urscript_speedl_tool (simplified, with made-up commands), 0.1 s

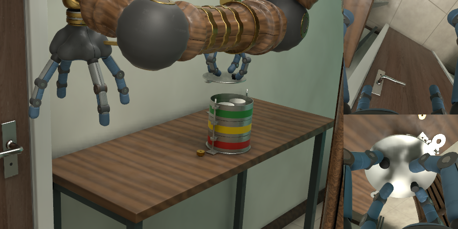R 194 457 1853, -1 100 1, 74 1 -68, 91, tips 0 -55 179, 33 0 173, 0 56 179, -34 0 173. L -187 389 1221, 0 100 0, 56 0 -83, 195, tips 0 110 179, 110 0 179, 0 -110 179, -110 0 179. Camera 711, 1 32 95, 100 -4 0

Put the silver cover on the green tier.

right: speedl(in_tool([-0.025, 0.171, 0.080, 0.00, 0.00, 0.00]), a=5)
right: rq_move(155)
right: set_thumb([0.000, -0.010, 0.000])
right: set_index([0.000, 0.000, 0.000])
right: set_middle([0.000, 0.000, 0.000])
right: set_ring([-0.009, 0.000, 0.006])
left: speedl(in_tool([0.000, -0.001, 0.000, 0.00, 0.00, 0.00]), a=5)
left: rq_move(0)
left: set_thumb([0.000, 0.000, 0.000])
left: set_index([0.000, 0.000, 0.000])
left: set_middle([0.000, 0.000, 0.000])
left: set_ring([0.000, 0.000, 0.000])
